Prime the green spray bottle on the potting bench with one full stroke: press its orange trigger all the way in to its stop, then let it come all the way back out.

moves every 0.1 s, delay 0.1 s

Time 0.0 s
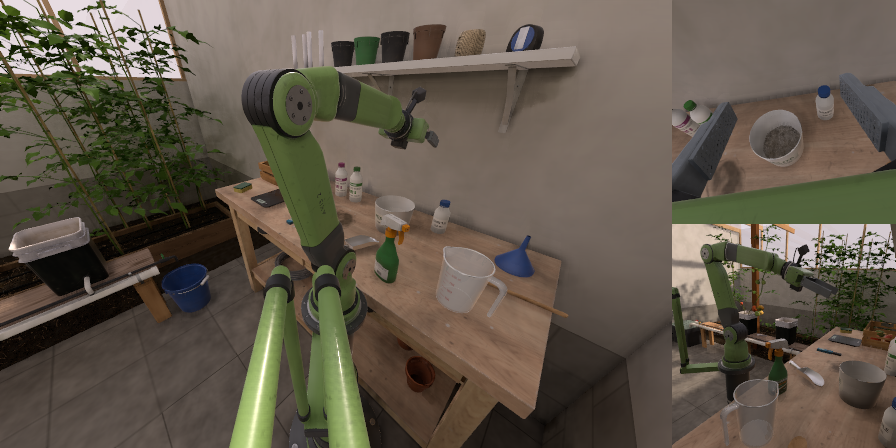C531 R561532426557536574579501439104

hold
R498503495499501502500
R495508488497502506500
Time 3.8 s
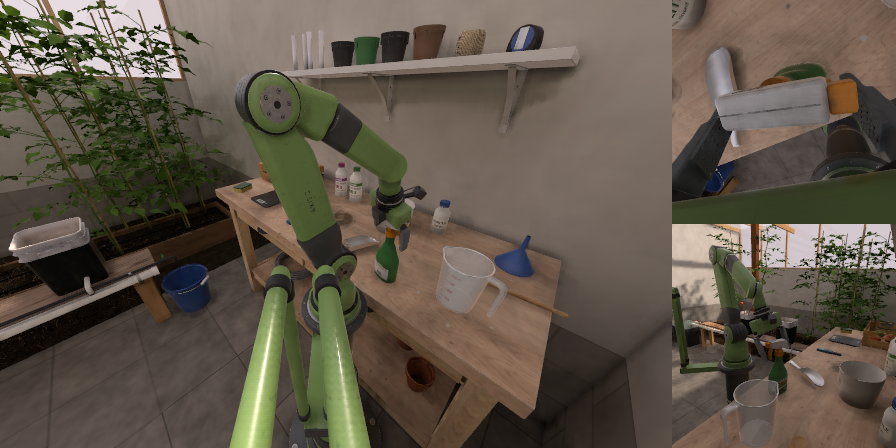C531 R541591387518593533549520416104

R500500501501500500500
R499501503502500501481
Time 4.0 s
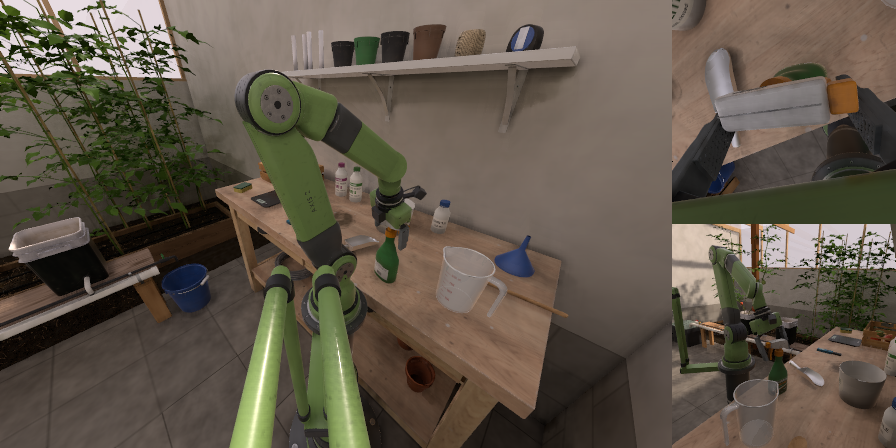C531 R540592387518593533549520415087

R499500504503500501500
R499500503502500501500
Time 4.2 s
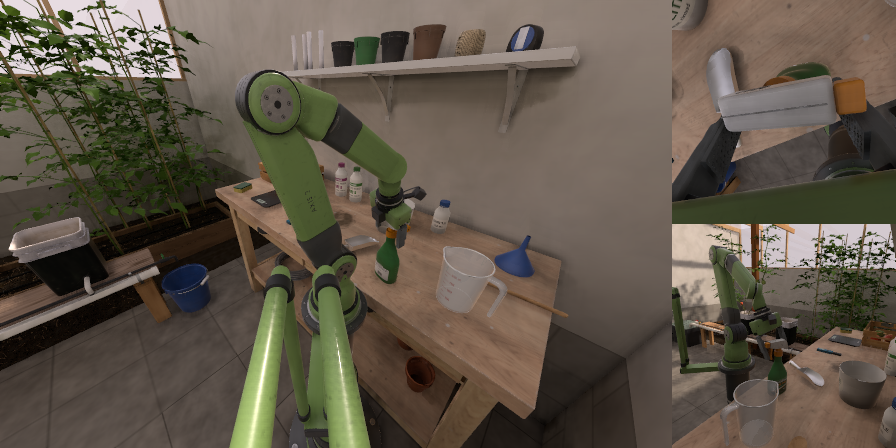C531 R540592388517592535549522416077

hold
hold
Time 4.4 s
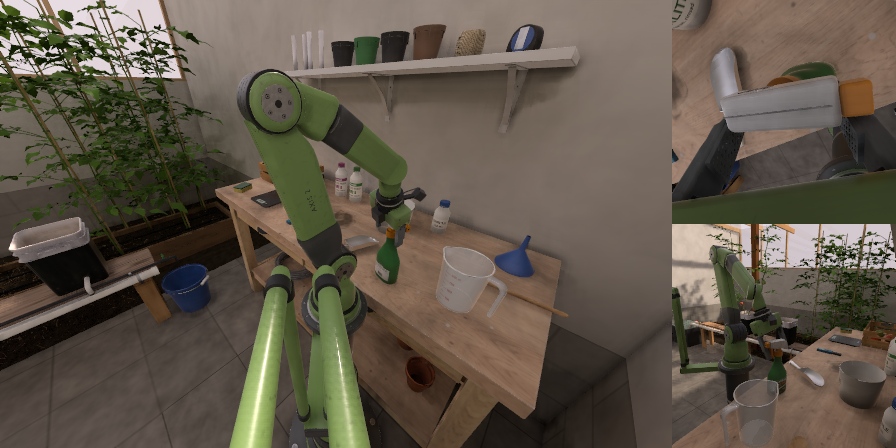C531 R540592389517592536549524416077

R500499500500500500493
R500499500500500500504
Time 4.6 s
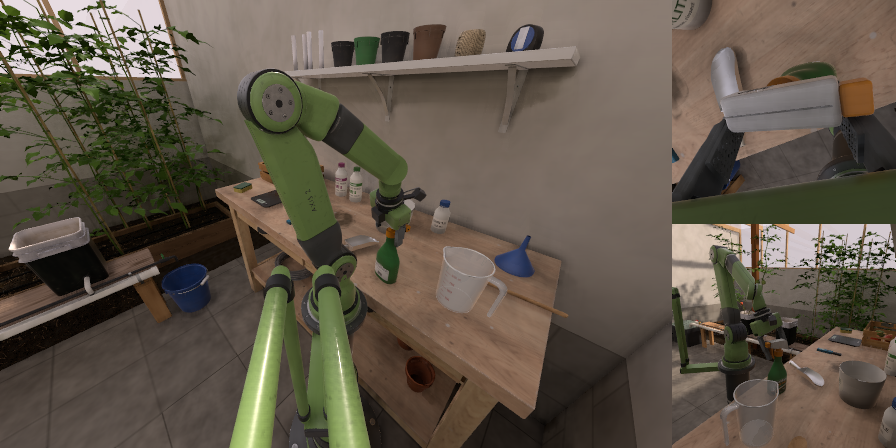C531 R540592389517592536549524416077

hold
hold
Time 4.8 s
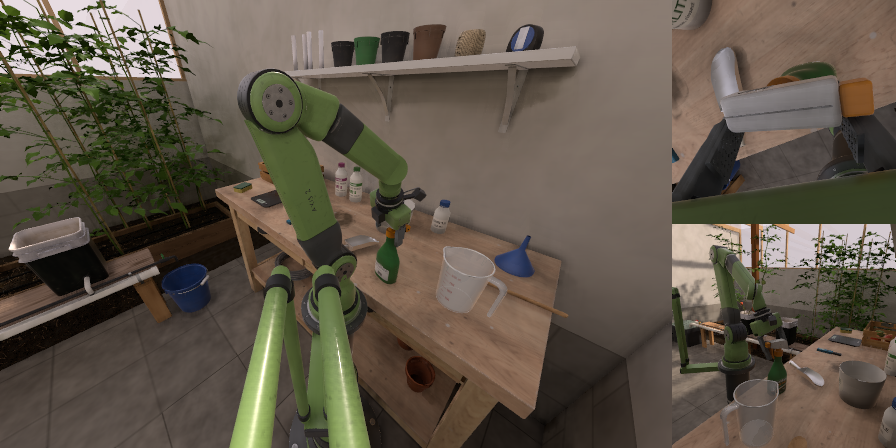C531 R540592389517592536549524416077

hold
hold
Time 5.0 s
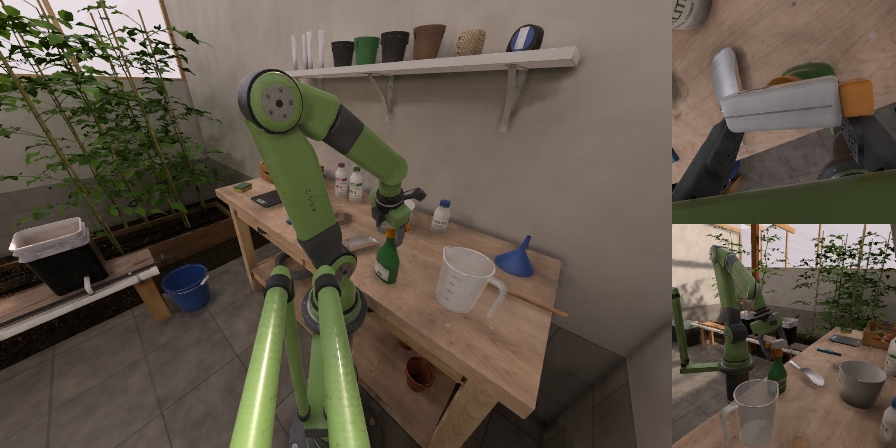C531 R540592389517592536549524416077

hold
R500498498500500499510
R501497496499499499509
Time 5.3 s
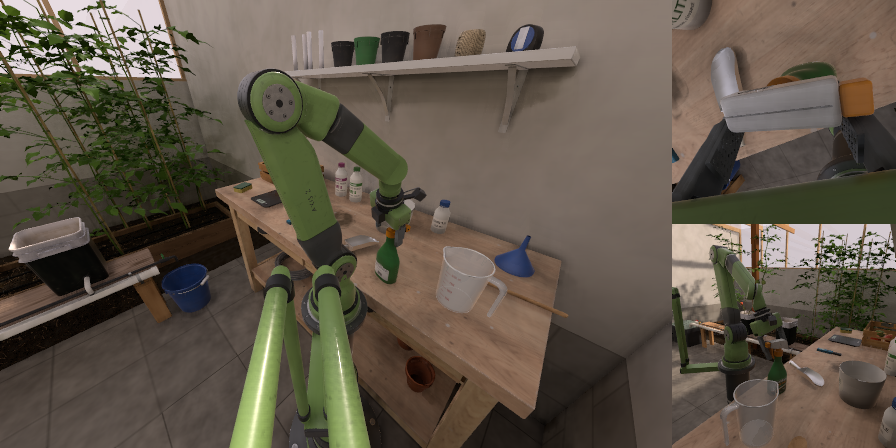C531 R540592389517592536549524416083

R501498496498499499500
R501498497498500499516
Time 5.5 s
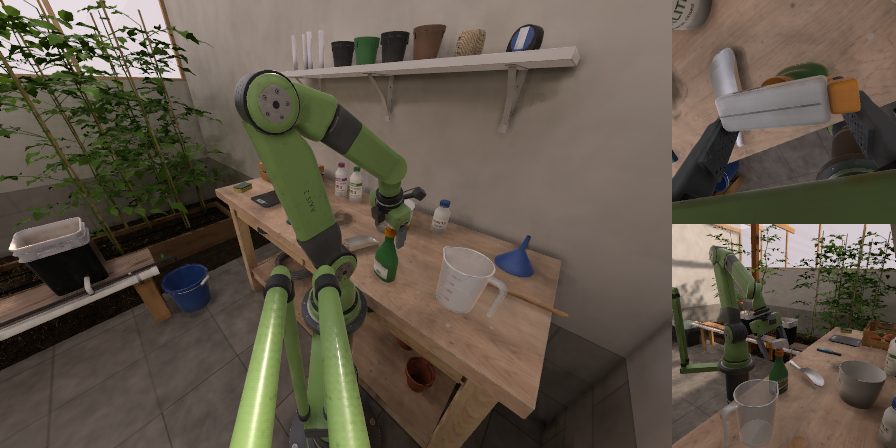C531 R540591388517592535550523416088

hold
R501499499
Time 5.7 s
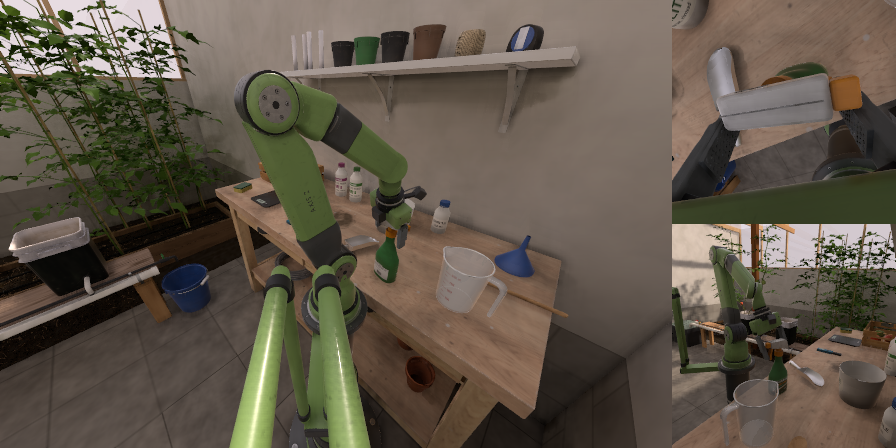C531 R540591387518592534550521416087

hold
hold
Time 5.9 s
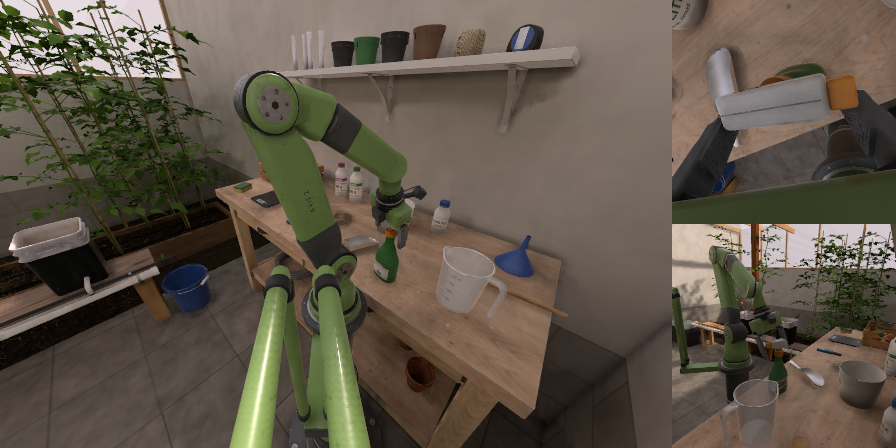C531 R541591387518592534550521416101

hold
R499499500
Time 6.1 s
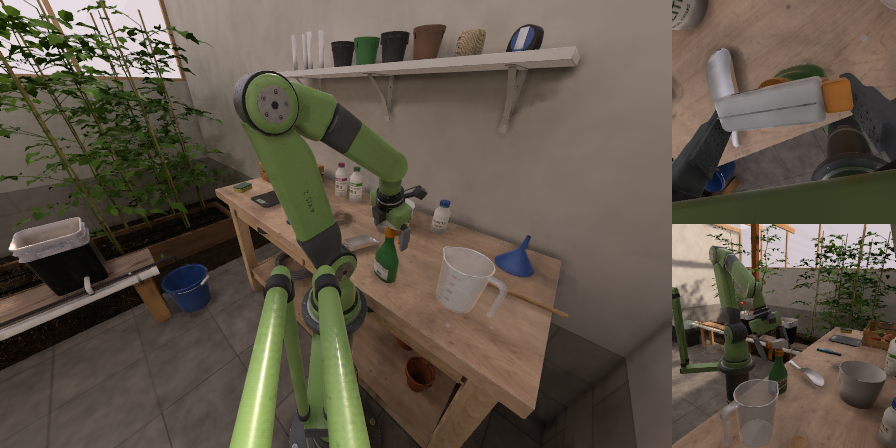C531 R541591387518592534550521416104

R498491497499500500500
R496481493
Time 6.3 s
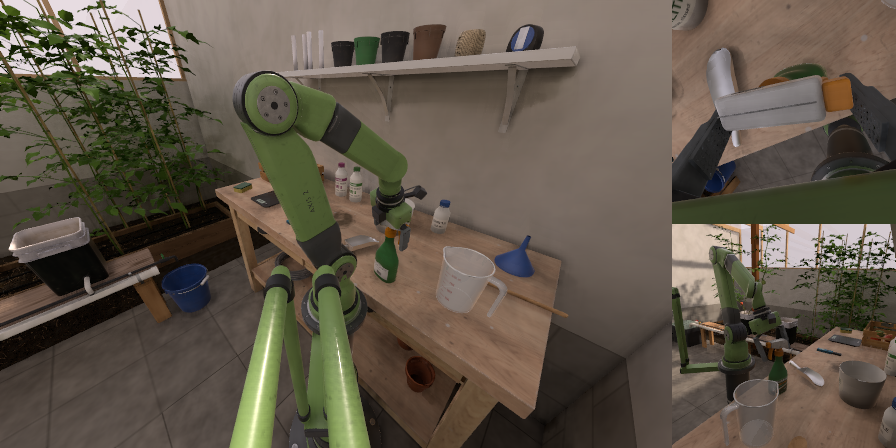C531 R540590387518592533549521416104

R494467488
R494456485
